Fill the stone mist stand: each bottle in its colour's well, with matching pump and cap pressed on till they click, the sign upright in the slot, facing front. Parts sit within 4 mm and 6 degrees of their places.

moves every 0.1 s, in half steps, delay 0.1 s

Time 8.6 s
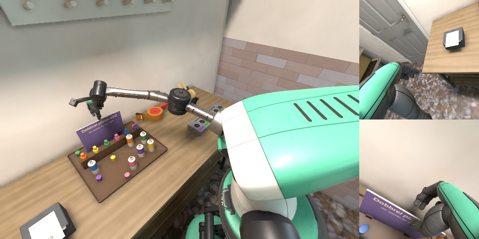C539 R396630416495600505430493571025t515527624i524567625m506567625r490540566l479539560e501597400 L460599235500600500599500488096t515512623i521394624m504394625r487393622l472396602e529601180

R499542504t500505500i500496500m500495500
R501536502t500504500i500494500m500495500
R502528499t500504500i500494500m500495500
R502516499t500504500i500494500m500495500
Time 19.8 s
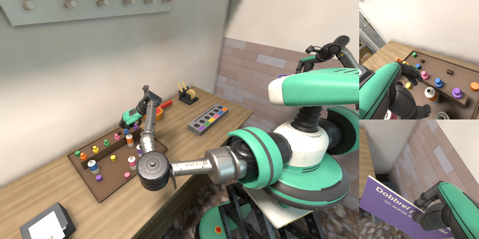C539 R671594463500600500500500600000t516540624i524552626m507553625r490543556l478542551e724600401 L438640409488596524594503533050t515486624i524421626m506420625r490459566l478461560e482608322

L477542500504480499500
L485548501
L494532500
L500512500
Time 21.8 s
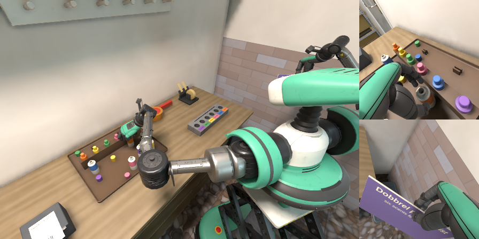C539 R671594463500600500500500600000t516540624i524552626m507553625r490543556l478542551e724600401 L432660408486596525589502545037t515479624i524427625m506426625r490460565l479461559e481611324

Lt500497500i500504500m500504500r500500501l500500501
L500500500t500497500i500505500m500505500
Lt500497500i500505500m500505500
Lt500497500i500502500m500504500
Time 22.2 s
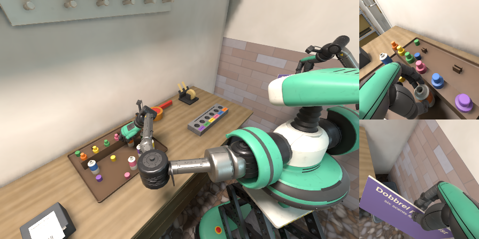C539 R671594463500600500500500600000t516540624i524552626m507553625r490543556l478542551e724600401 L432661408485596525589502545030t515477624i524432626m506432625r490460566l479461560e481611324

Lt500501500i500499500m500505500
Lt500497500i500503500m500501500
Lt500492499i499506499m500503499r500500498l500500499
L500496500t500490498r500500497l501500497
L500472500t500490498
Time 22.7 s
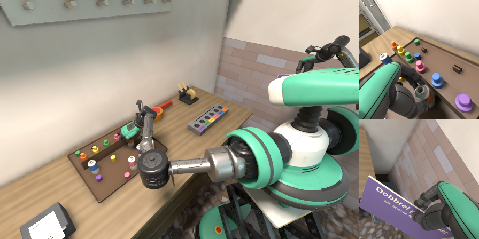C539 R671594463500600500500500600000t516540624i524552626m507553625r490543556l478542551e724600401 L432660408485596525589502545028t515476625i524433626m506434625r490460565l479461559e481611324

L503444501m500504498r500500497l501499497e498484501
L513416506t501490498i499506498r500500497l501500497
Rt502520491m499492496 L524400513500504500500r500500497
L540402524500512500500t502489497r500500497l500500498
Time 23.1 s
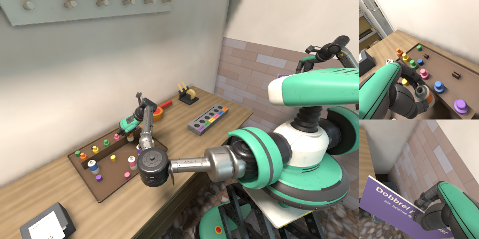C539 R671594463500600500500500600000t516540624i524552626m507553625r490543556l478542551e724600401 L435644409486596525590502544027t515476624i524433625m506434625r490460561l479461555e481608324

L554412534500520500500t502487497m500505498r500500497l500500498
L570426543500526500500t502486496i499507498l500500498
L579438548500528500500m500506498r500499498l500499498
L585450553500528500500
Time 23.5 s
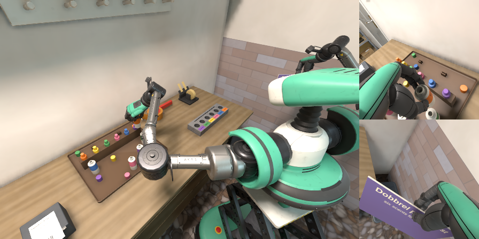C539 R671594463501600500500500600000t516539624i524552626m506553625r490543556l478542551e724600401 L449628418490596528596502528027t515475624i524433625m506434625r491460558l479460552e481606329

L589460553500530500500t501487497r499499498
L592468554500530500500e501488538
L592472556499530498500r499499499l500499499e503486544
L594478556499530498500e505488549
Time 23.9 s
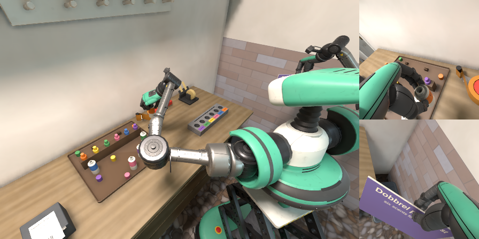C539 R671594463500600500500500600000t516539624i524552626m506553625r490543556l478542551e724600401 L469620430496596529600502506027t515475624i524433625m506434625r490459557l478459551e481604338

L595482558500530500500e507490549
L595486558500530500500t502487497r500498499
L595486558502530499500
L597492557501530497500
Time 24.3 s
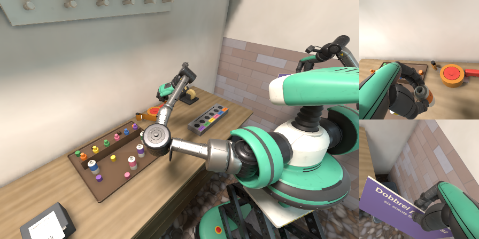C539 R671594463500600500500500600000t516539624i524552626m506553625r490543556l478542551e724600401 L490617442502596529599503484027t515475624i524433625m506434625r490457556l478459551e483602349

L595492558501530497500
L595496558500530500500e521492560
L595498558500530500500e526488561
L597500557500530500500e527494558
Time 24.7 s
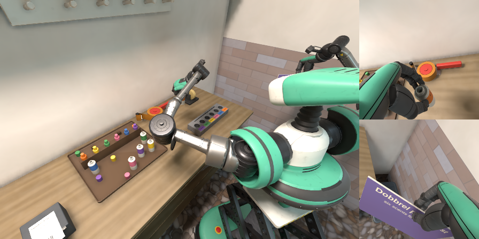C539 R671594463501600500500500600000t516539624i524552626m506553625r490543556l478542551e724600401 L511616454509596527593502463027t516475624i524433625m506434625r490457556l478459551e488601363

L597500557502528499500e532496559
L597504557502528499500e536498559
L595504558502530499500e540498558
L595510558502530499500e540500554
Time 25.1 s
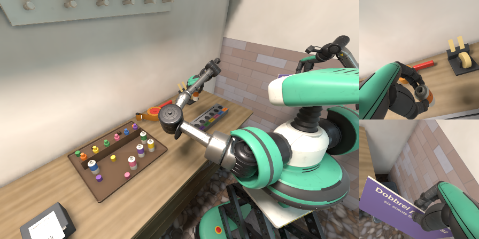C539 R671594463500600500500500600000t516539624i524552626m506553625r490543556l478542551e724600401 L534617468515596524581502441027t516475624i524433625m506434625r490457556l478459551e496600376

L595514558502530499500
L595516558500530500500
L593520558499530498500
L592526556502530499500e552508545
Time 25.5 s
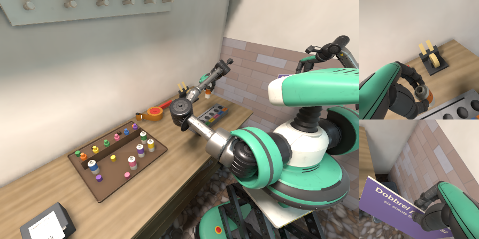C539 R671594463500600500500500600000t516539624i524552626m506553625r490543556l478542551e724600402 L552621479520596520568501427027t516475624i524433625m506434625r490457556l478459551e507601387

L592532554502530499500e553510541
L586542552502528499500e554516538
L581556550502526499500e553524534
L568572542502516499500e548532527
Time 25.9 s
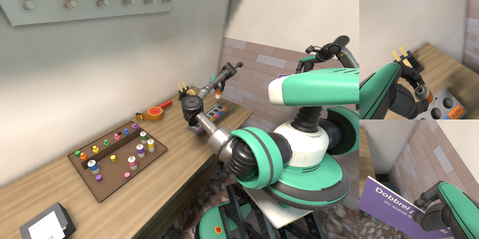C539 R671594463501600500500500600000t516539624i524552626m506553625r490543556l478542551e724600401 L573631491524596515550502413027t516475624i524433625m506434625r490457556l478459551e519604396

L551586531502506499500e539538520
L530582519e522536509
L511570507e507532502
L500540500
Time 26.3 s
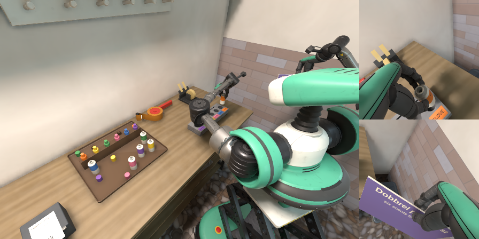C539 R671594463500600500500500600000t516539624i524552626m506553625r490543556l478542551e724600401 L579647495524596515549502413027t516475624i524433625m506434625r490457556l478459551e525611399

L497514499
hold
hold
L495506498
L490514495t500487497
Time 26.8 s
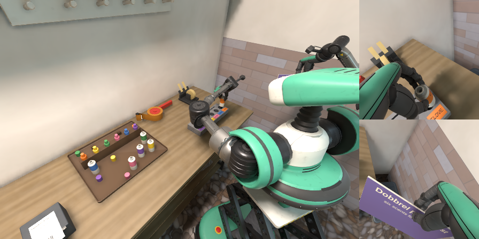C539 R671594463500600500500500600000t516539624i524552626m506553625r490543556l478542551e724600401 L579648495524596516549502413027t516475624i524433625m506434625r490457556l478459551e525612399

L487518494
L492518496
L497522497
L499526498
